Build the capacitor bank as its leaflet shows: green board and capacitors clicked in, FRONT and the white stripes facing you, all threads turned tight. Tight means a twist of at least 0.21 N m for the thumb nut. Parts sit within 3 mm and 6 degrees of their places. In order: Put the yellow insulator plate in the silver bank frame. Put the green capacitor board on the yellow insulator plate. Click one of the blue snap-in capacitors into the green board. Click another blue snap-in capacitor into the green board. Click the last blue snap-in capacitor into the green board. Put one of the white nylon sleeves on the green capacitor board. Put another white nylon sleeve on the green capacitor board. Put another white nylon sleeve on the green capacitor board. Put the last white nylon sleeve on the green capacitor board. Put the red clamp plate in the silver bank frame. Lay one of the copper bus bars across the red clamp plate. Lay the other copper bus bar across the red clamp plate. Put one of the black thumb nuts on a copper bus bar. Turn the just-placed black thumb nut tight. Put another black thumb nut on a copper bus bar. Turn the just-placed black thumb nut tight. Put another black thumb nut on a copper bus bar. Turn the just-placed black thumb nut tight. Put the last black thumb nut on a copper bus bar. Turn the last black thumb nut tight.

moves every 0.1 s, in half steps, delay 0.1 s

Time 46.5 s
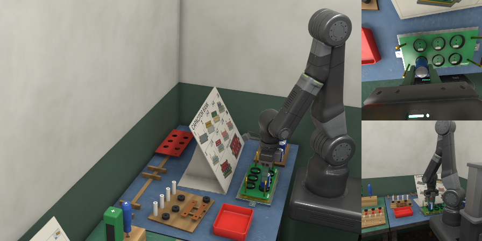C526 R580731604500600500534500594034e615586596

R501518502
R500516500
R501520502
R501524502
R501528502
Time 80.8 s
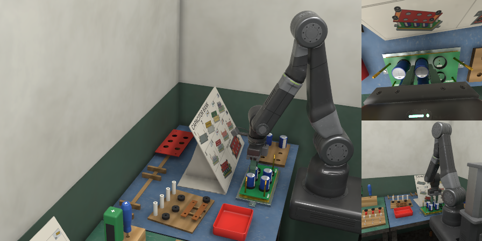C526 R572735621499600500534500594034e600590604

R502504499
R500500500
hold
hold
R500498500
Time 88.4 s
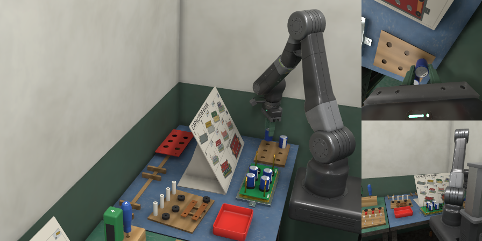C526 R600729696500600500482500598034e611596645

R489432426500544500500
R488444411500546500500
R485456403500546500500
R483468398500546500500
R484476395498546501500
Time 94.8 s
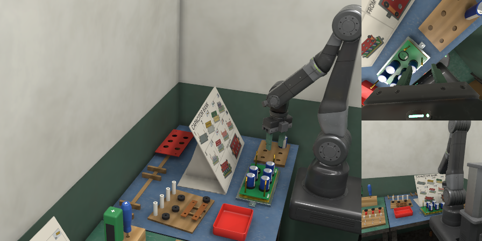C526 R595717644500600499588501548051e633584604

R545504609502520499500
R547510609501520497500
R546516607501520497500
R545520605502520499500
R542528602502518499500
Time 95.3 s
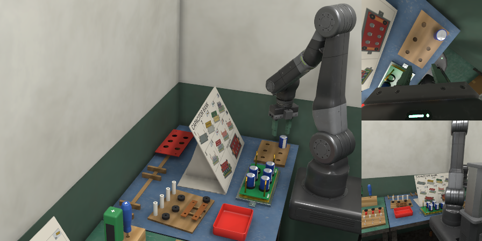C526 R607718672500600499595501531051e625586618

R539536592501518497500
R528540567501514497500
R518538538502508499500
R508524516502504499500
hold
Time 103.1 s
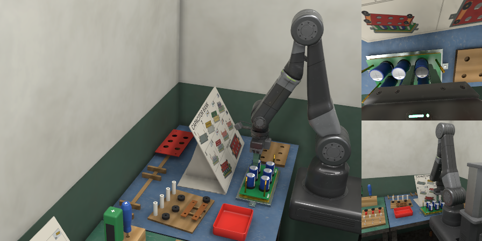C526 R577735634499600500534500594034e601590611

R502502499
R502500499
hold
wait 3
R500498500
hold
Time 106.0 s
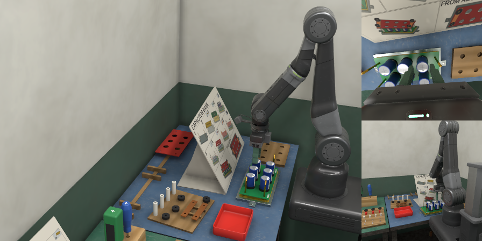C526 R575726633500600500537500593043e613587607

R430440444499534498500
R419456439499538498500
R416466436498540501500
R414478437498542501500
R412484436498540501500
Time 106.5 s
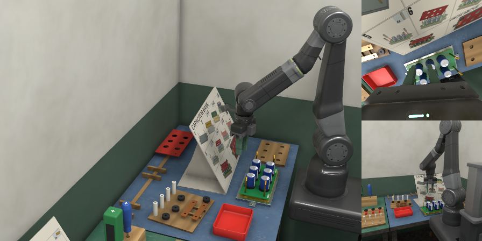C526 R556711619500600500563499578031e618585602

R408492437498540501500
R409498439501540502500
R407502441501540502500
R404506445498540501500
R400512457498540501500
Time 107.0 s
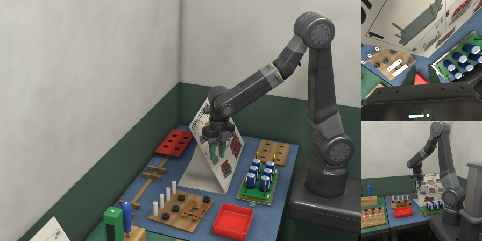C526 R532709602500600501587499549031e602590597

R399518472498540501500
R402530492499540503500
R407542514501540502500
R421558530501536502500
R438566535499528503500
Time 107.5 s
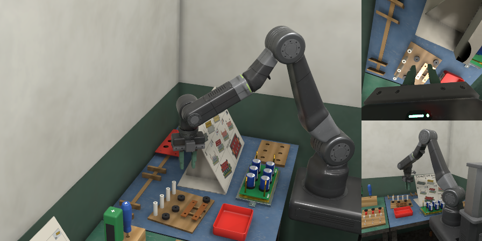C526 R505716597501600500599499514031e579601592

R464560525499516503500
R486546515
R498524505
hold
R503498501500500500500
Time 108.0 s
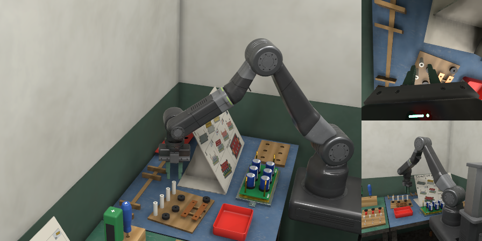C526 R496730602500600500600500500031e566610594

hold
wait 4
R504496501
hold
R503498501
hold
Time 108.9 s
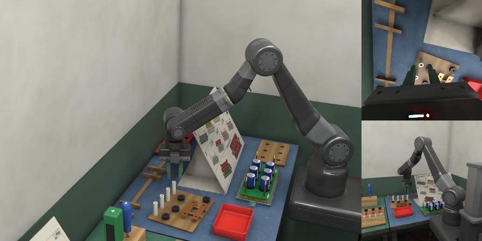C526 R496729602500600500600500500031e566610594

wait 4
R503512501
R500526500
R500534500
R503530501
R503520501
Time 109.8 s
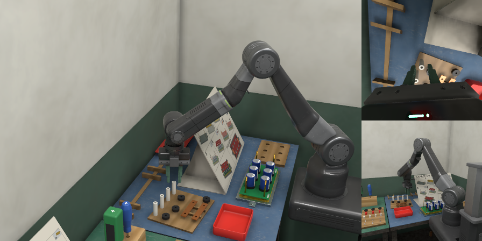C526 R496734602500600500600500500031e563612594

R503512501
hold
hold
R503498501500500500470
hold
hold
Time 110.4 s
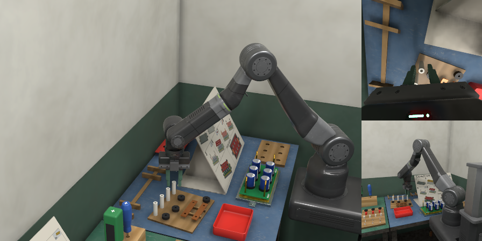C526 R496737602500600500600500500031e562614593

hold
hold
hold
hold
hold
R502482499
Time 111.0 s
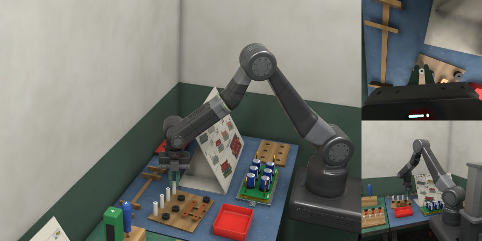C526 R496738602500600500600500500013e562614594

R504462499
R514438493
R528424484
R550420474500494500500
R568426470500488500500
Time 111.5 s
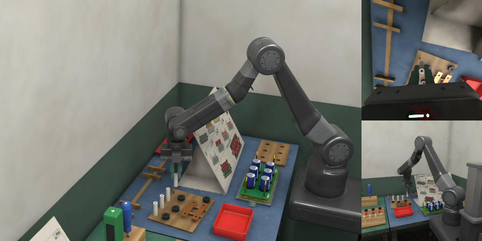C526 R498726601500600500600500500013e569607593

R583434477500476500500
R592444489500464500500
R598454508500460500500
R600462524499458498500
R601468539499458498500
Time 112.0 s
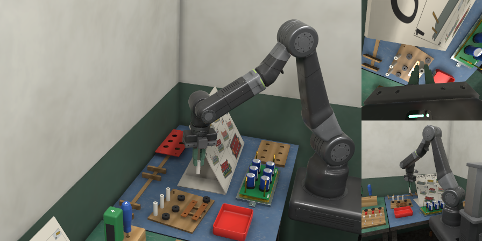C526 R520710596499600500597501525013e593593594

R598472548499458498500
R595474553500460500500
R594474556502460499500
R594476556502458499500
R592480557501458497500
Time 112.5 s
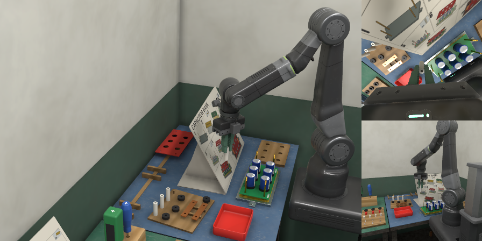C526 R546702608499600500581501559013e618586600

R593486559501458497500
R593490560502460499500
R593498560500460500500
R591506559500460500500
R589518560501464497500
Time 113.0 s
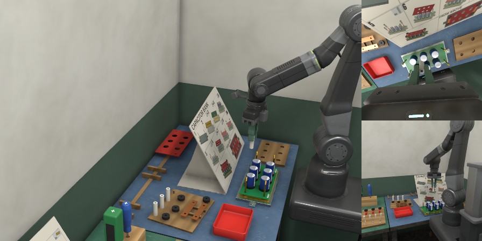C526 R570699624499600499552501585013e641584602

R586528559501472497500
R581540554502484499500
R570548548
R545548533
R521542518
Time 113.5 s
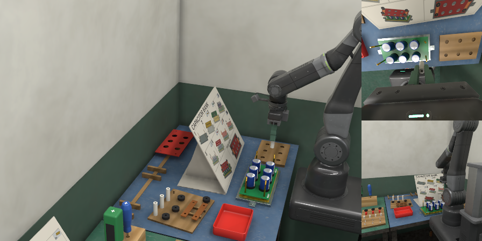C526 R593707637499600499533501594013e646585598

R505526509
hold
hold
R500500500
hold
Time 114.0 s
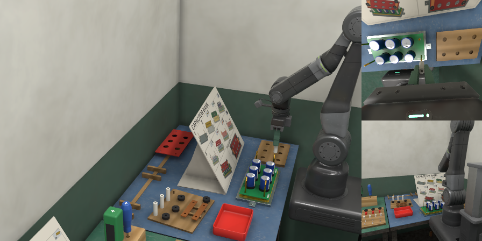C526 R596713640500600500534500594013e640584600

R498506501
R497512499
R497516499
R498514501
R500516500
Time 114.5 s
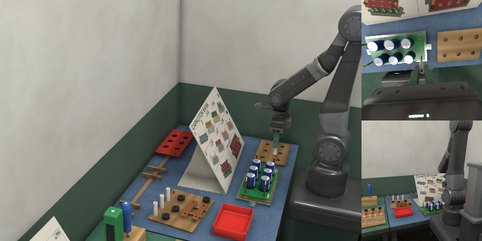C526 R595716640500600500534500594013e637584601

R502518499
R500518500
R500518500
R500516500
R500514500
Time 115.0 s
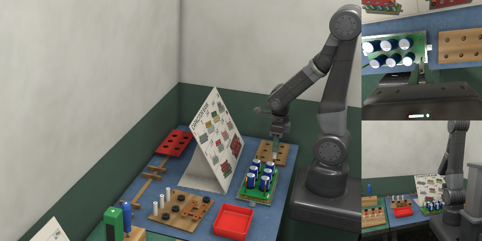C526 R595721640500600500534500594013e631584604

hold
hold
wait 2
R500500500
R497502499
hold
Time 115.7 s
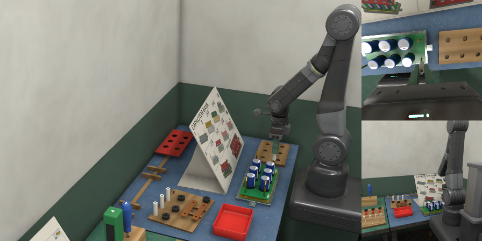C526 R595722640500600500534500594013e629584605

hold
hold
R500518500
R500536500
R500546500
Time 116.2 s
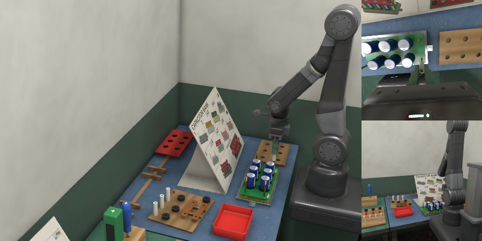C526 R595724640499600500534500594013e626585607

R500542500
R500530500
R500516500
R500508500
R500504500500500500510
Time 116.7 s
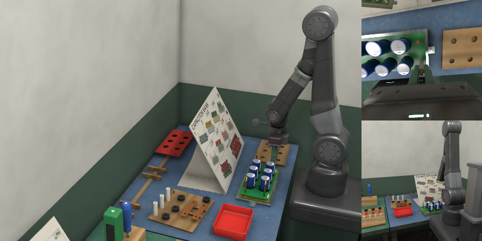C526 R595733640500600500534500594013e612587613

R500504500500500500509
hold
hold
hold
hold
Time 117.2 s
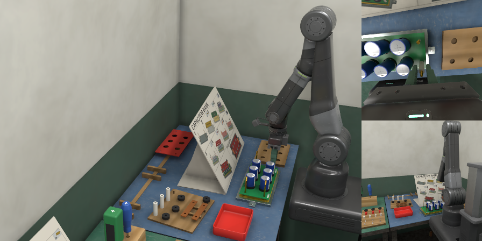C526 R595734640500600500534500594022e611588614

hold
hold
R500476500
R497450497500500500508
R479430484
R457424468
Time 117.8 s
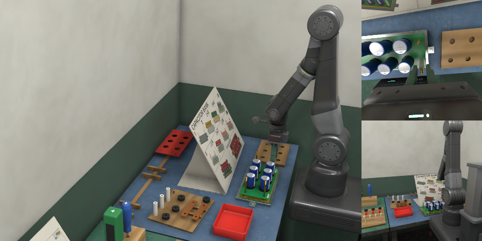C526 R594728640500600500534500594022e619586610

R435430455
R423442449
R414456443
R411466440
R409474439
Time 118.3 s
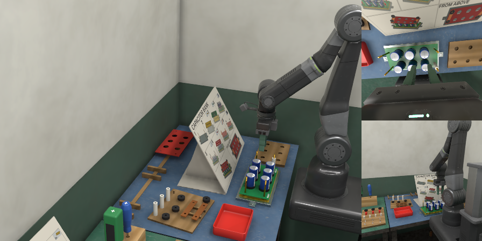C526 R578712628500600500534500594030e634584602

R407480440
R404486438
R404490438
R406494438
R405496440
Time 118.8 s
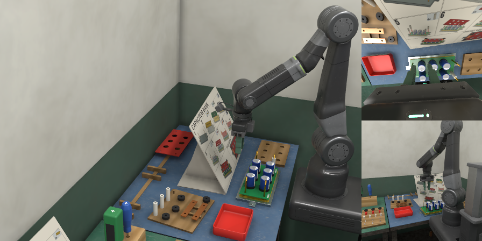C526 R553706612500600500534500594030e620585601

R405500440
R405504442
R406508444
R404512449
R401518459
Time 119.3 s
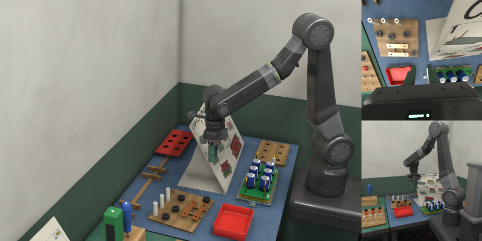C526 R527706597500600500534500594030e600590595

R398526470
R401538484
R406550497
R416562508
R430570512
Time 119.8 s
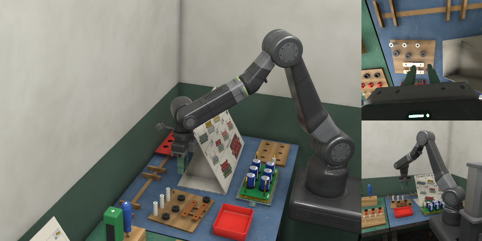C526 R501715590501600500534500594030e576603589

R457562509
R482546504
R499524503
hold
hold
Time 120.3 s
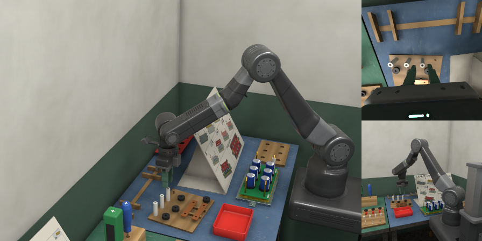C526 R490729591500600500534500594030e563613588

hold
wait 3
R504496501
hold
hold
hold
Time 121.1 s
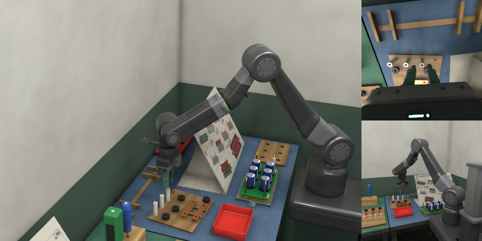C526 R490729591500600500534500594030e563613588

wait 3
R503512501
R503526501
R503534501
R503532501
R503522501
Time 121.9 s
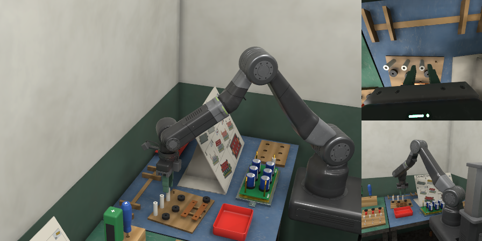C526 R490735591500600500534500594030e561615588

R503510501
R503502501
hold
R503500501500500500470
hold
hold
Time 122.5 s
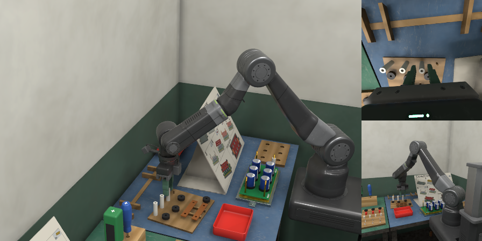C526 R490738591500600500534500594030e559617588

hold
hold
hold
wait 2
R503480501
R504460501
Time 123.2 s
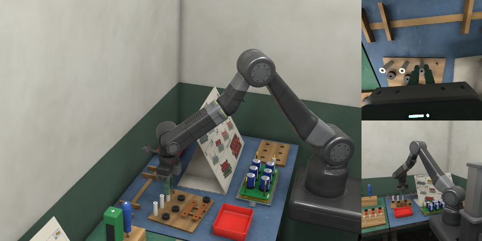C526 R490738591500600500534500594014e559617588

R518438498
R538426493
R562422491
R581430490
R594444497
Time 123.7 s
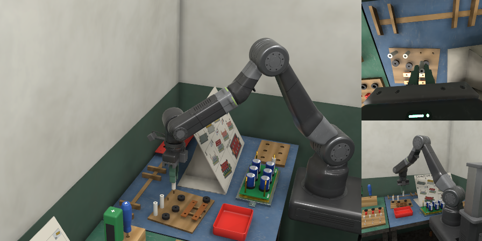C526 R498722590500600500534500594014e571606589

R601456505
R605468520
R602476538
R598486555
R591492566
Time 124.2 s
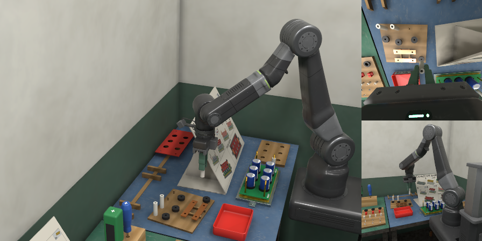C526 R524712593500600500534500594014e595593593

R585496572
R582496575
R580498578
R579498580
R577500581
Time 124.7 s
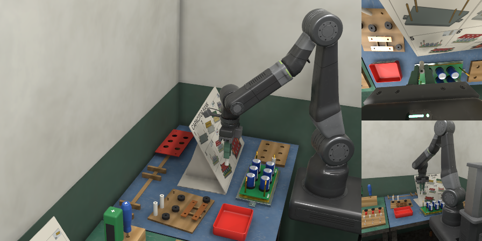C526 R546710612500600499534501594014e612587600

R577500581
R575502582
R575502582
R573504580
R569506575
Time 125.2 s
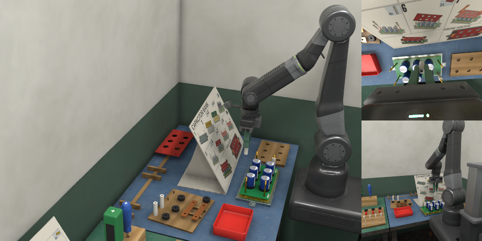C526 R567711633499600499534501594014e624585605

R552512556
R532516536
R512512517
hold
hold
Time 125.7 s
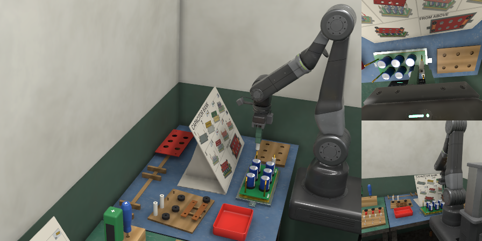C526 R579714646500600500534500594014e625585607

R500498500
hold
hold
R498500501
R497502499
hold
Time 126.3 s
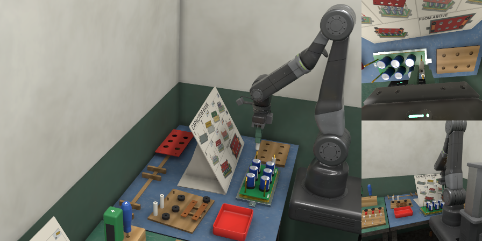C526 R579714646500600500534500594014e625585607

hold
hold
R502504499
R503510501
R501514502
R500514500
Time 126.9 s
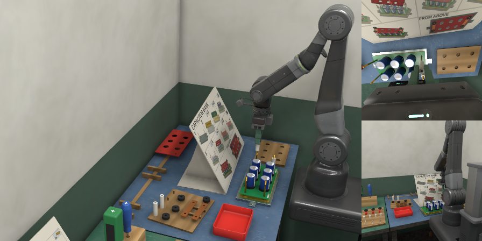C526 R579715646500600500534500594014e623585608

R499516498
R500518500
R500518500
R502518499
R502516499
